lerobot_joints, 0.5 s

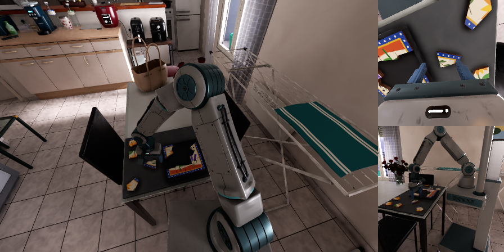R joints -21 39 30 115 -32 35 -106, 384 322 815, -1 0 -100, 2 100 0, 76. Torso joints 480. Base. Camera 3 147 1490, 67 -3 -74, -4 -100 0
{"j1.pos": -20.8, "j2.pos": 38.6, "j3.pos": 30.1, "j4.pos": 114.7, "j5.pos": -32.5, "j6.pos": 35.4, "j7.pos": -106.1, "grip.pos": 69, "t1.pos": 479.8, "forward.pos": 0.0, "left.pos": 0.0, "turn_left.pos": 0.0}

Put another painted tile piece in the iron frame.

{"j1.pos": -23.2, "j2.pos": 42.5, "j3.pos": 30.9, "j4.pos": 110.9, "j5.pos": -35.2, "j6.pos": 36.5, "j7.pos": -109.5, "grip.pos": 69, "t1.pos": 479.8, "forward.pos": 0.0, "left.pos": 0.0, "turn_left.pos": 0.0}
